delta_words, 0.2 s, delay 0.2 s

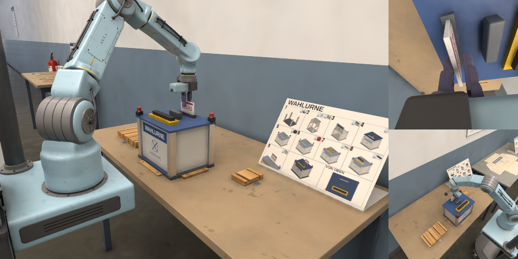R -23 252 1133, 0 100 0, -80 0 -60, 14. Camera 1297, 0 31 95, 100 -1 0

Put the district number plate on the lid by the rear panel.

R right 2 up 25 away 2 tipaway 0 open 26
